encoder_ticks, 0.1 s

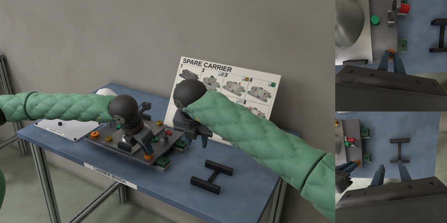R joints 106 39 -86 115 -94 87 62, 732 -63 175, 38 10 -92, 25 -97 0, 37. L joints 93 46 -81 121 -105 87 64, 724 122 77, 40 -8 -91, -18 -98 0, 15. Torso joints 471. Base. Camera 12 -466 726, 72 51 -48, 57 -82 -1
3251,2496,1075,3352,979,3033,2752,37,3107,2571,1123,3423,854,3043,2774,15,471,0,0,2048

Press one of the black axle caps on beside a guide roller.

3251,2496,1075,3351,979,3033,2751,37,3105,2571,1122,3423,852,3042,2774,8,471,0,0,2048
